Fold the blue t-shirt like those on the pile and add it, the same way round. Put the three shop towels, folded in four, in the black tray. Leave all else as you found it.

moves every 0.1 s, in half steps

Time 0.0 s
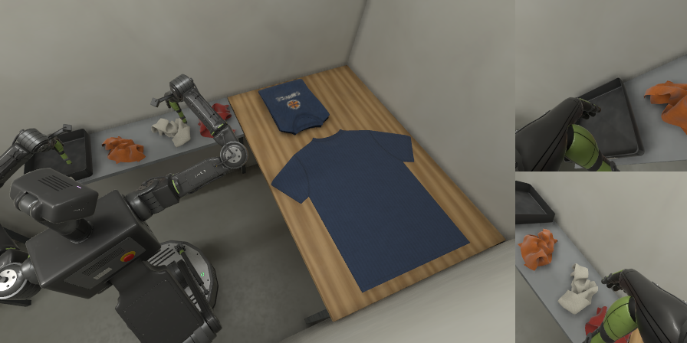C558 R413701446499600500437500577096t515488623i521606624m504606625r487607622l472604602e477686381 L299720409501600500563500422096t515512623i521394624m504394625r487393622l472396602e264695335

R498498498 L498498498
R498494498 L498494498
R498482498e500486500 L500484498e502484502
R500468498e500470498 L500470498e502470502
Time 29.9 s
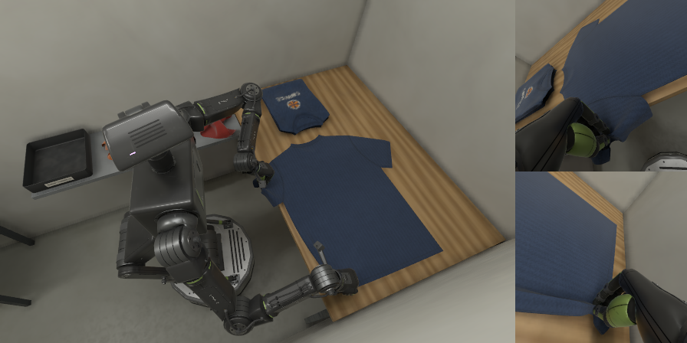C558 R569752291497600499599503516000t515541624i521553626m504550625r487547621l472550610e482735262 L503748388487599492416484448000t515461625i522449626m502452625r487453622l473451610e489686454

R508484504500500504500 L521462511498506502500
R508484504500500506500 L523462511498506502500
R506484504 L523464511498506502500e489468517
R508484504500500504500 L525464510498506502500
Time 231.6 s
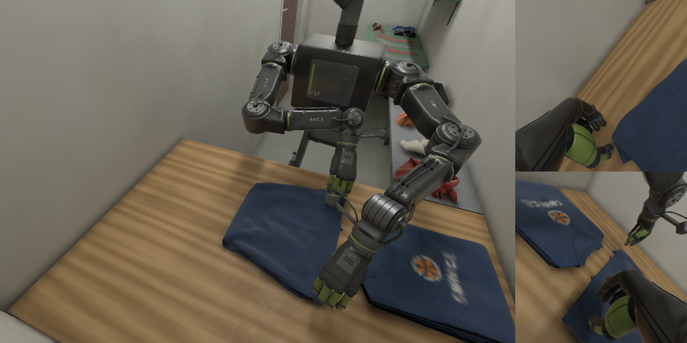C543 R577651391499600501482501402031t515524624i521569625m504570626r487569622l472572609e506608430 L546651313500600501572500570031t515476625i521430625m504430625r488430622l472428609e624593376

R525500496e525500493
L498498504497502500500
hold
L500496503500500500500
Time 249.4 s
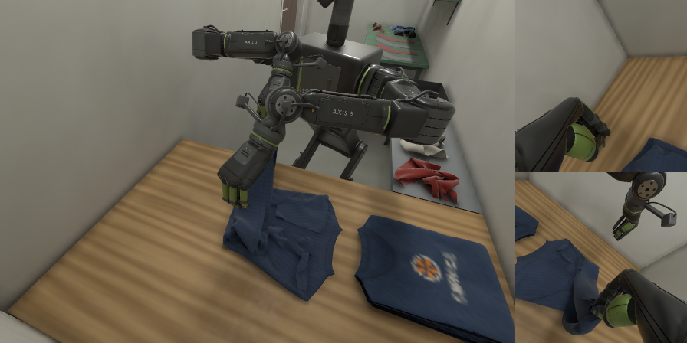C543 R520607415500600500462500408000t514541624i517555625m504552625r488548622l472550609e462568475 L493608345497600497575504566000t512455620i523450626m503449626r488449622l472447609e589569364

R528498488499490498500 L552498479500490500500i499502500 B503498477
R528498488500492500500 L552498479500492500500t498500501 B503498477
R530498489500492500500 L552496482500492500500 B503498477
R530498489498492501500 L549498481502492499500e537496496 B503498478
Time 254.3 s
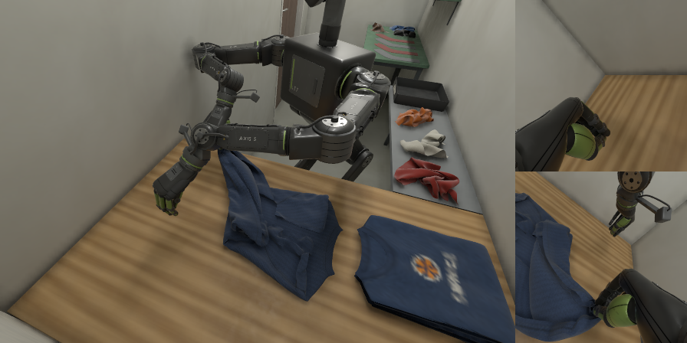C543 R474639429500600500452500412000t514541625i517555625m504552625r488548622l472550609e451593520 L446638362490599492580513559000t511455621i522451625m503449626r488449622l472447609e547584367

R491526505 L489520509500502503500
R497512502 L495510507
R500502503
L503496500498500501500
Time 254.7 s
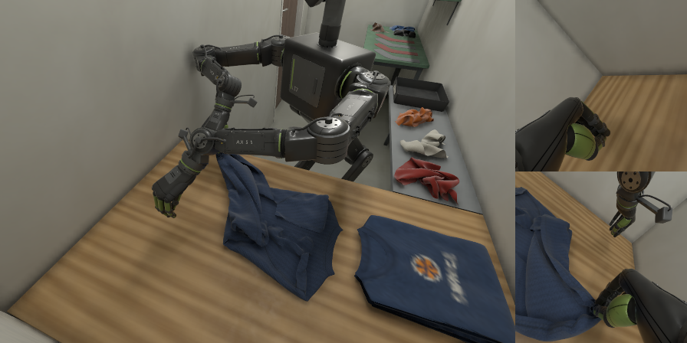C543 R472643429500600500452500412000t514541625i517555625m504552625r488548622l472550609e451595521 L444641363489599492580514558000t511455621i522451625m503449626r488449622l472447609e545586368

hold
hold
R503498500500502500500
hold
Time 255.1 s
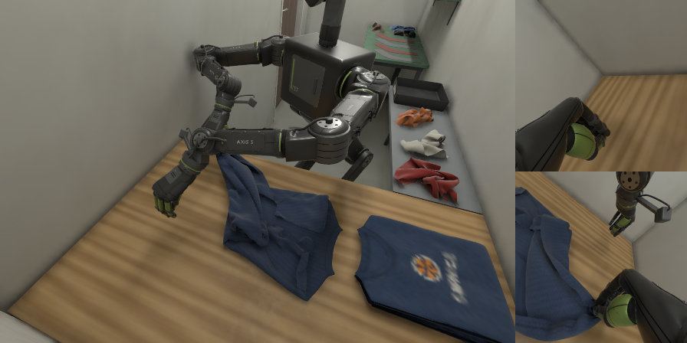C543 R472643430500600500452500413000t514541625i517555625m504552625r488548622l472550609e451595521 L444641363489599491580514558000t511455621i522451625m503449626r488449622l472447609e545586368

L502498499
R501498502
hold
hold
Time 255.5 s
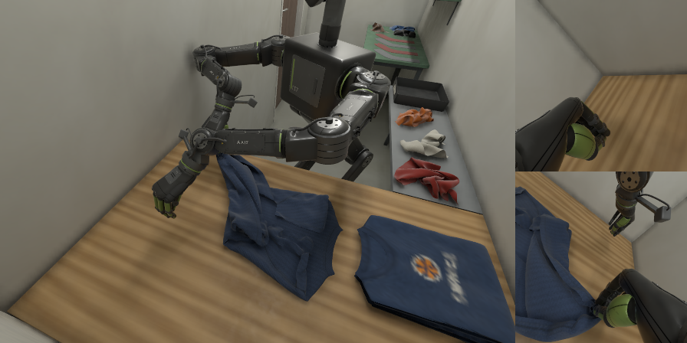C543 R472643430500600500451500413000t514541625i517555625m504552625r488548622l472550609e451595521 L444641362489599491580514558000t511455621i522451625m503449626r488449622l472447609e545586368

Re502512499
Re506540498
Re512568498
Re516576495
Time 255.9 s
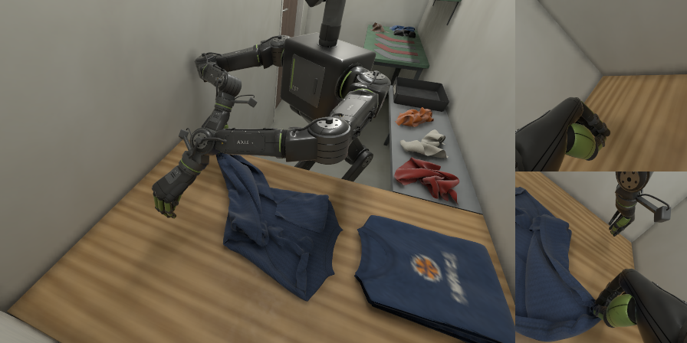C543 R472642430500600500451500413000t514541625i517555625m504552625r488548622l472550609e452603521 L444641362489599491580514558000t511455621i522451625m503449626r488449622l472447609e545586368

Re521576491
Re526576487
Re532574485
Re535572483
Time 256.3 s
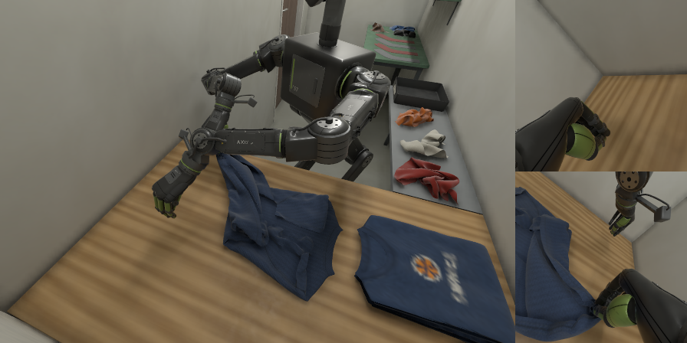C543 R472642429500600499451500413000t514541625i517555625m504552625r488548622l472550609e457619519 L444641362489599491580514558000t511455621i522451625m503449626r488449622l472447609e545586368

R501500502e539570479
Re544570475
Re546564471
Re534542478
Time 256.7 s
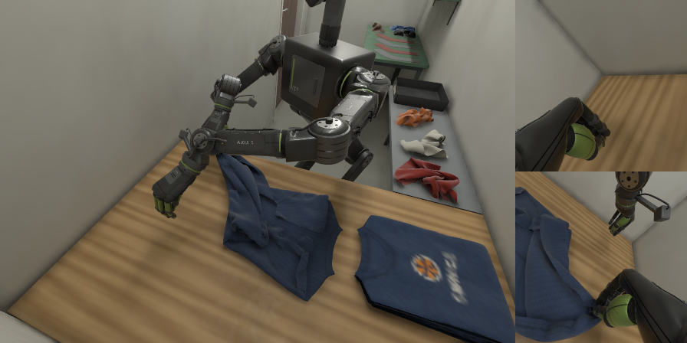C543 R472642429500600499451499413000t514541624i517555625m504552625r488548622l472550609e467634514 L444641362489599491580514558000t511455621i522451625m503449626r488449622l472447609e545586368

hold
R501498502501500502500
hold
hold
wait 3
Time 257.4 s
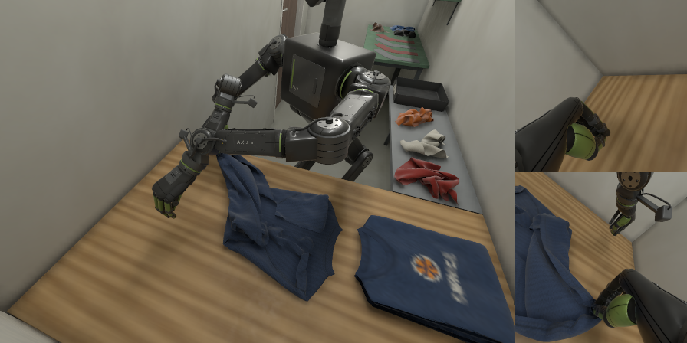C543 R472642429500600500451500413000t514541624i517555625m504552625r488548622l472550609e468636513 L444641362489599491580514558000t511455621i522451625m503449626r488449622l472447609e545586368

hold
hold
L514494492502498499500t499501501i500501500m500500499r500499500l500499500
L527492479t499509502i500493502m500493501r499492500l499494500
L541488468502496499500t498519501i501484501m500485500r500487500l499487500
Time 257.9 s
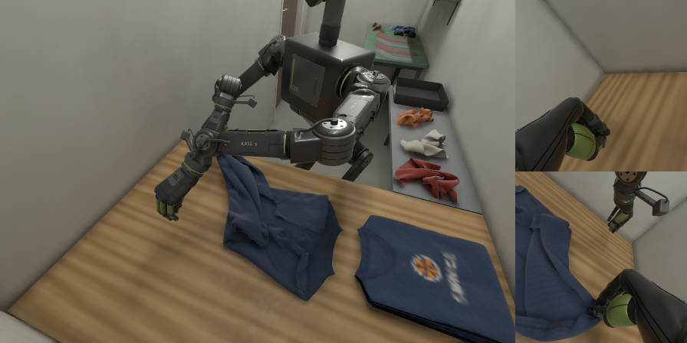C543 R472642430500600500451500413000t514541624i517555625m504552625r488548622l472550609e468636513 L448641359489599492579513559000t510460622i522447626m502444627r487444622l472443609e548586367

R503498500 L553488463502494496500t500521501i500482500m501484500r500486500l500487500
L562488459503492495500t502514501i499486499m501488499l500490500
L565490456505492496500r500493500l501492500e551488474
L569490455505490496500t502501501
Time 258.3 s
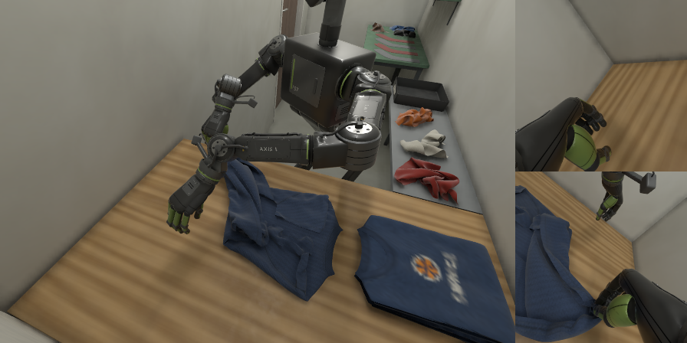C543 R472643429500600500451500413000t514541624i517555625m504552625r488548622l472550609e468636513 L461639350492600494576510564033t512478623i521431626m503430626r487431622l472429610e558584361

L572490458503490495500
L574492464503492495500t502499501
L572494468503492495500
L574496471503490495500
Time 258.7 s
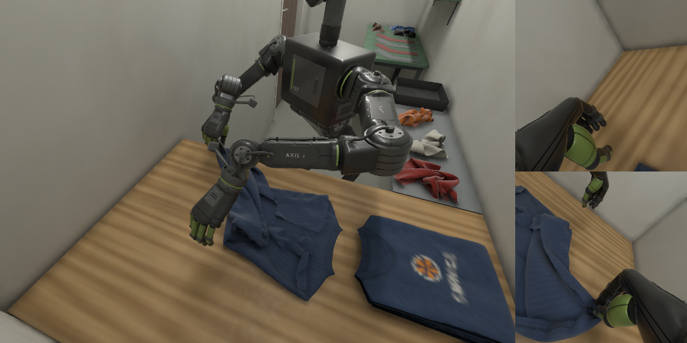C543 R472642429500600500451500413000t514541624i517555625m504552625r488548622l472550609e468636513 L477637342496600496572505570033t513477624i521430626m503429626r487430622l473428610e572583356

L576498473503492498500t501500500e564496487
L576498473503492498500e567492490
L577498474503492498500t501500500
L578500476503492498500
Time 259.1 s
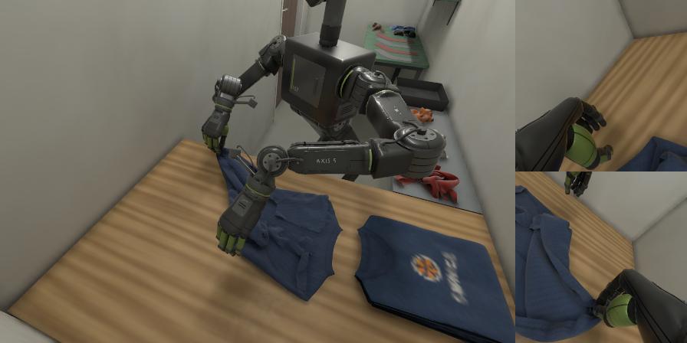C543 R472643429500600500451500413000t514541624i517555625m504552625r488548622l472550609e468636513 L491638336498600498568503573033t514477624i521430626m503429626r487429622l473428610e586582354

L578500476502490499500
L578502476500490497500
L577504477502492496500
L572504481503494498500
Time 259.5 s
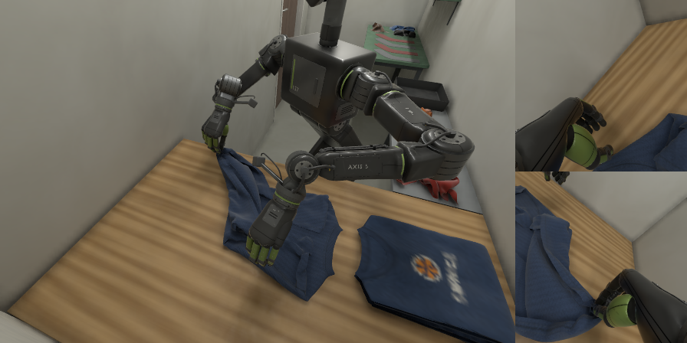C543 R472642429500600500451500413000t514541624i517555625m504552625r488548622l472550609e468636513 L508638331499600499563501578033t515477624i521430626m503429626r487429622l473428610e601584355

L564504484502492499500
L552502489502494499500
L539502494502496499500
L522500498
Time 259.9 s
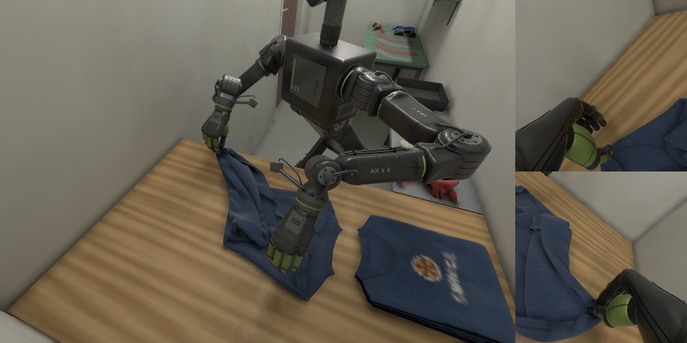C543 R472642429500600500451500413000t514541624i517555625m504552625r488548622l472550609e468636513 L520640328500600500559500581033t515477624i521430626m503429626r487429622l473428610e611585356

hold
hold
hold
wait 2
L501498504
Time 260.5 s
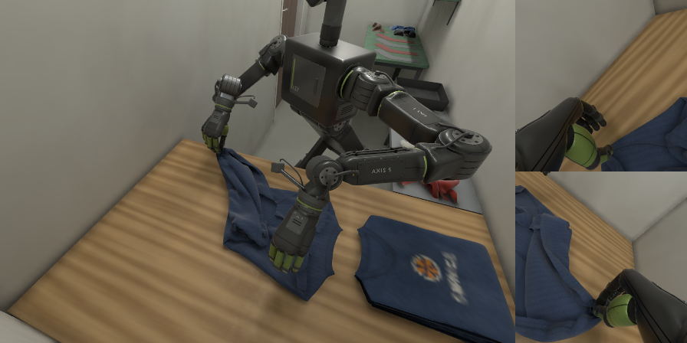C543 R472643429500600500451500413000t514541624i517555625m504552625r488548622l472550609e468636513 L521640327500600500559500581033t515477624i521430626m503429626r487429622l473428610e612585357

hold
hold
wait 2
L493498513t500505500i500495499m501495499r500495500l500495500
L484502525
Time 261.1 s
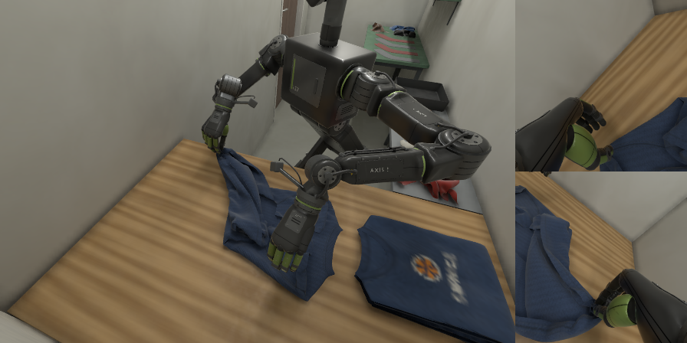C543 R472642429500600500451500413000t514541624i517555625m504552625r488548622l472550609e468636513 L520640328500600500559500581035t515478624i521429626m504428625r487428622l473426610e611585357

L476506534500502500500i500496500
L473510540m500499500
L471516544498502501500e471494495
L471522547497504500500e467500493
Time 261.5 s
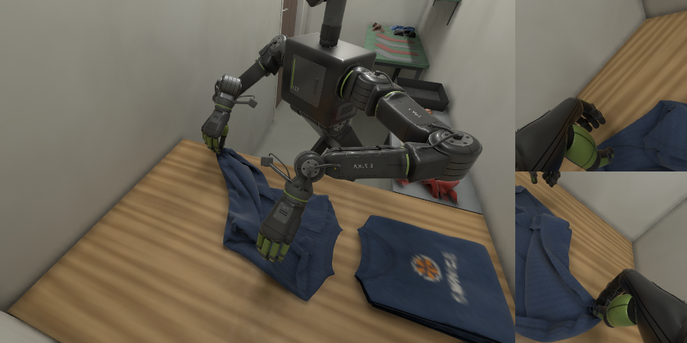C543 R472643429500600500451500413000t514541624i517555625m504552625r488548622l472550609e468636513 L514643336500600500560500580042t514482624i521425626m504424625r487425622l473423610e606585355

L474524544e468504495
L476530540500504500500
L477530536
L482532535500502500500
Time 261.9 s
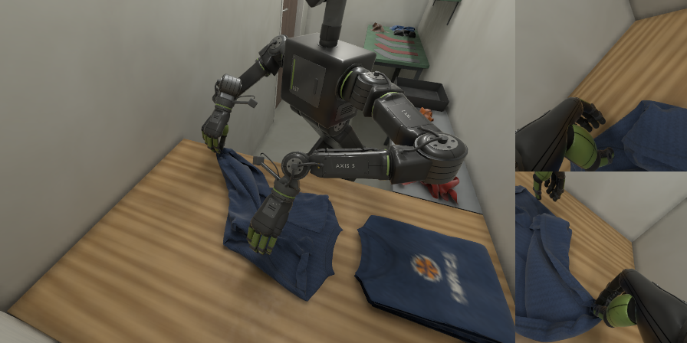C543 R472642429500600500451500413000t514541624i517555625m504552625r488548622l472550609e468636513 L508650345500600500562500578042t514482624i521425626m504424625r487425622l473423610e600586354

L485536530500504500500
L487538526
L491540520500504500500
L494540518500504500500
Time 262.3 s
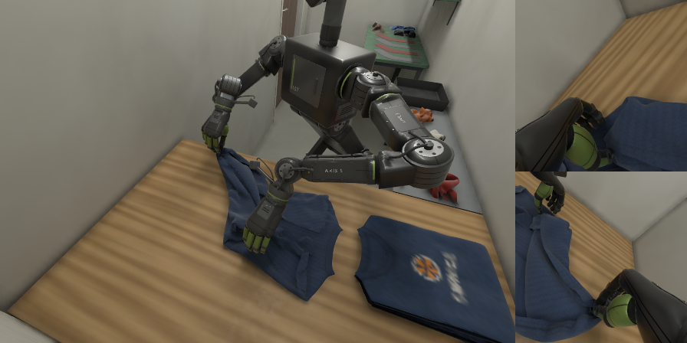C543 R472642429500600500451500413000t514541624i517555625m504552625r488548622l472550609e468636513 L506659350500600500564500577042t514482624i521425626m504424625r487425622l473423610e595590354

L496534514500504500500
L497524510
L499512506
hold
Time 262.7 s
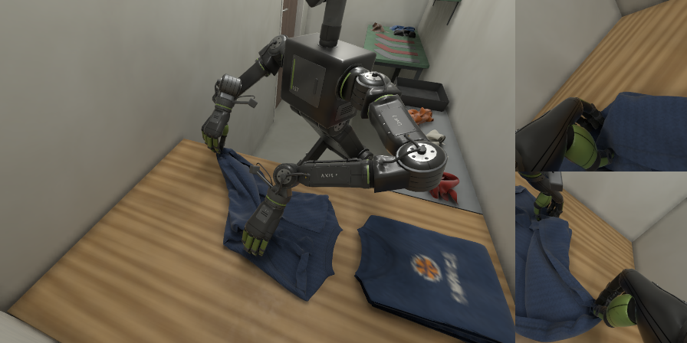C543 R472642429500600500451500413000t514541624i517555625m504552625r488548622l472550609e468636513 L505664352500600500565500576042t514482624i521425626m504424625r487425622l473423610e593592354

Lt501500500
hold
Lt501495500i500506500m500504500r500505500l500504500
Lt500495500
Lt500495500i500506499m500504500r500506500
Lt500496500i500506500m500504500r500506500l500504500
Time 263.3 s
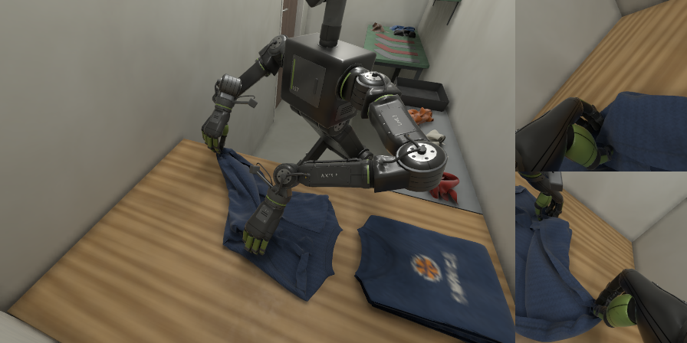C543 R472642429500600500451500413000t514541624i517555625m504552625r488548622l472550609e468636513 L505664352500600500565500576032t515477624i521432625m504429625r487431622l473427610e593592354

Lt500496500i500505500m500504500r500506500l500504500
Lt500496500i500504500m500504500r500506500l500504500
Lt500495500i500506500m500504500r500506500l500505500
Lt500495500m500504500r500506500l500505500
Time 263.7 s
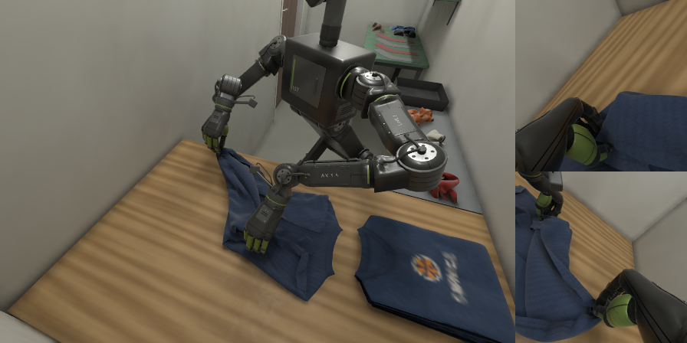C543 R472642429500600500451500413000t514541624i517555625m504552625r488548622l472550609e468636513 L505664352500600500565500576022t515473625i521439626m504434625r487439622l472433610e593592354

Lt500495500i500505500m500504500r500506500l500506500
Lt500495500i500506500m500504501r500506500l500506500
Lt500494500i500506500m500504501r500506500l500506500
Lt500494500i500506500m500505500r500506500l500506500
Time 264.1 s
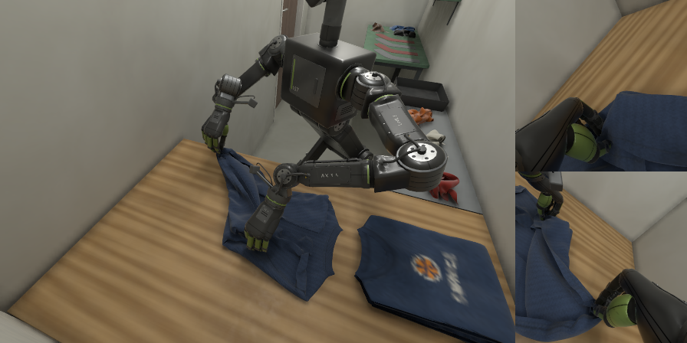C543 R472642429500600500451500413000t514541624i517555625m504552625r488548622l472550609e468636513 L505664352500600500565500576011t515468625i521445626m504439626r487446622l472440610e593592354

Lt500494499i500507499m500506499r500506500l500506500
Lt500493500i500507499m500506500r500506499l500506500
Lt500493500m500505500l500506499
Lt501493500m500505500l501506499
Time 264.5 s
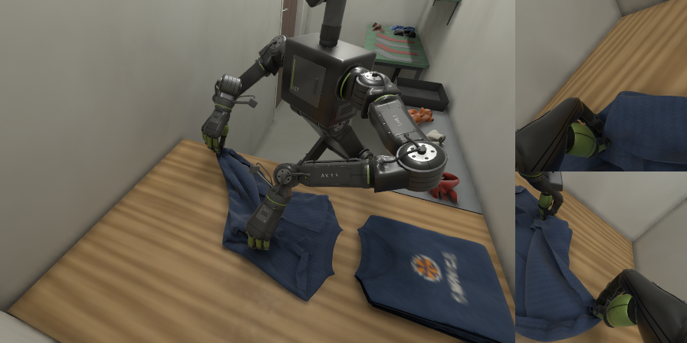C543 R472642429500600500451500413000t514541624i517555625m504552625r488548622l472550609e468636513 L505664352500600500565500576001t514464626i522450626m504446626r487453621l472448609e593592354

Lt501493499i500504499m500506500
Lt501495498i499503499m500506499
Lt502488496i499506498m500502498
Lt503474491i498513495m500505497
